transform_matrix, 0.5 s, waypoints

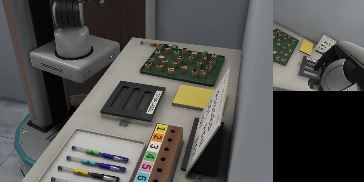R 393 -241 284, 0 0 -100, 100 0 0, 17, tips 28 44 177, 30 94 180, 7 72 161, -17 70 163, -36 76 155. Camera 1029 -981 598, -46 70 -55, 84 54 -2
matrix: 0.000 1.000 -0.001 0.393 1.000 0.000 0.001 -0.241 0.001 -0.001 -1.000 0.284; gripper: 0.017; thumb: 0.028 0.044 0.177; index: 0.030 0.094 0.180; middle: 0.007 0.072 0.161; ring: -0.017 0.070 0.163; little: -0.036 0.076 0.155

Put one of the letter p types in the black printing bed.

matrix: 0.000 1.000 0.000 0.393 1.000 0.000 0.000 -0.240 0.000 0.000 -1.000 0.273; gripper: 0.006; index: 0.030 0.089 0.178; middle: 0.007 0.054 0.144; ring: -0.014 0.051 0.148; little: -0.027 0.056 0.145
